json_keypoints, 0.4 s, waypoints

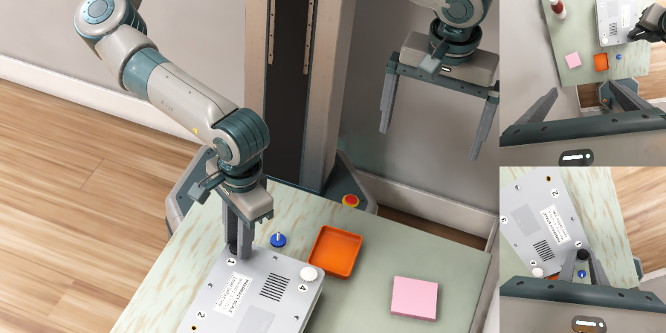R 610 168 77, 0 -1 -100, -52 -85 0, 29. L 483 428 331, 0 0 -100, 0 -100 0, 128. Camera 1423 528 1212, -63 -27 -73, -40 91 2
{"right": {"points": [609.9, 169.0, 197.4, 622.6, 189.3, 77.3, 597.2, 147.6, 77.5]}, "left": {"points": [483.4, 428.5, 451.1, 483.1, 354.4, 331.2, 483.2, 502.4, 331.1]}}

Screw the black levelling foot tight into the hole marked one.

{"right": {"points": [609.2, 167.9, 197.2, 631.9, 168.5, 77.2, 587.1, 167.3, 77.2]}, "left": {"points": [483.3, 428.4, 451.1, 483.1, 354.4, 331.1, 483.2, 502.4, 331.1]}}
